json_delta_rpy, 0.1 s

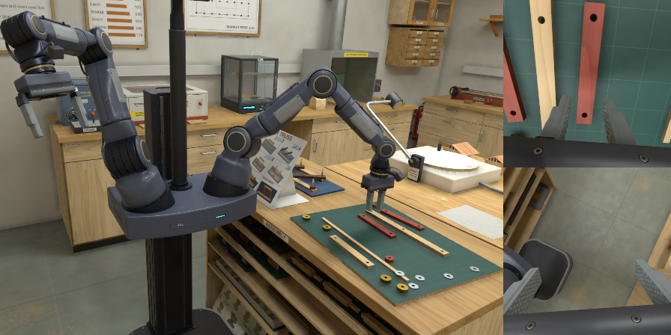R 255 -389 441, 35 20 -91, 50 -86 0, 110. L 346 595 82, 0 0 -100, -12 -99 0, 36. Base. Camera 1236 -487 675, -80 50 -33, 51 86 4

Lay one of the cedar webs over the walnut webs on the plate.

{"left": {"position": {"x": 1.1, "y": -0.2, "z": -13.2}}}
